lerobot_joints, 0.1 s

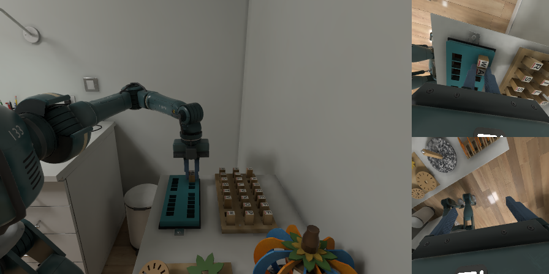R joints 163 57 -135 95 -55 108 -152, 373 -361 290, 0 0 -100, 0 -100 0, 110. L joints 122 82 -122 116 -86 87 -42, 372 386 31, 2 -2 -100, 96 26 1, 19. Torso joints 264. Base. Camera 564 -266 432, -20 91 -36, 97 22 1
{"right_j1.pos": 162.8, "right_j2.pos": 56.7, "right_j3.pos": -135.3, "right_j4.pos": 94.6, "right_j5.pos": -54.6, "right_j6.pos": 108.0, "right_j7.pos": -151.6, "right_grip.pos": 100, "left_j1.pos": 122.5, "left_j2.pos": 82.3, "left_j3.pos": -122.1, "left_j4.pos": 116.0, "left_j5.pos": -85.7, "left_j6.pos": 86.9, "left_j7.pos": -42.4, "left_grip.pos": 17, "t1.pos": 264.4, "forward.pos": 0.0, "left.pos": 0.0, "turn_left.pos": 0.0}

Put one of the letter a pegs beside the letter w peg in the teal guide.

{"right_j1.pos": 162.9, "right_j2.pos": 56.7, "right_j3.pos": -135.3, "right_j4.pos": 94.6, "right_j5.pos": -54.6, "right_j6.pos": 108.0, "right_j7.pos": -151.6, "right_grip.pos": 100, "left_j1.pos": 122.5, "left_j2.pos": 82.3, "left_j3.pos": -122.1, "left_j4.pos": 116.0, "left_j5.pos": -85.7, "left_j6.pos": 86.8, "left_j7.pos": -42.4, "left_grip.pos": 31, "t1.pos": 264.4, "forward.pos": 0.0, "left.pos": 0.0, "turn_left.pos": 0.0}
